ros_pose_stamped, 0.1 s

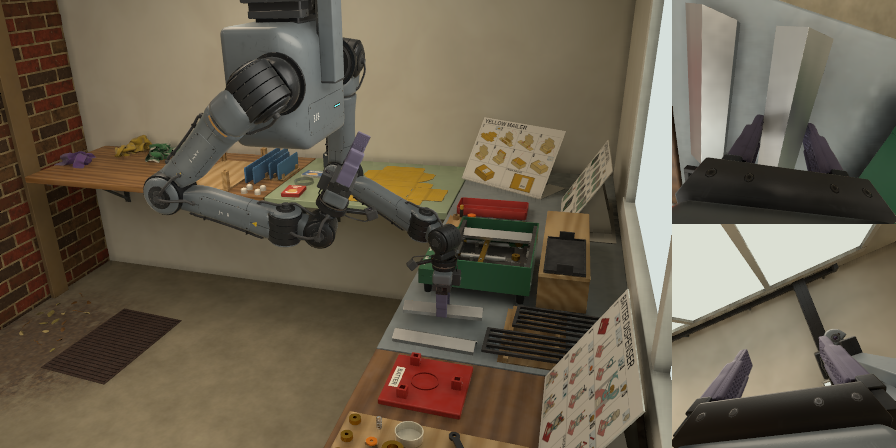R 233 -201 598, 45 2 89, -19 98 7, 94. L 342 160 46, 0 0 -100, -7 100 0, 55. Base. Camera 630 -1357 932, -34 86 -38, 94 35 -5
right_pose: {position: {x: 0.2330, y: -0.2009, z: 0.5982}, orientation: {x: 0.014, y: 0.230, z: 0.100, w: 0.968}}
right_gripper: {position: 0.0940}
left_pose: {position: {x: 0.3422, y: 0.1599, z: 0.0462}, orientation: {x: -0.034, y: 0.999, z: -0.001, w: 0.001}}
left_gripper: {position: 0.0552}
base: {forward: 0.0000, left: 0.0000, turn_left: 0.000}

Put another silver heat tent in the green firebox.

right_pose: {position: {x: 0.2331, y: -0.2009, z: 0.5982}, orientation: {x: 0.015, y: 0.230, z: 0.100, w: 0.968}}
left_pose: {position: {x: 0.3433, y: 0.1619, z: 0.0963}, orientation: {x: -0.035, y: 0.999, z: 0.000, w: 0.000}}
left_gripper: {position: 0.0461}
base: {forward: 0.0001, left: 0.0000, turn_left: 0.000}
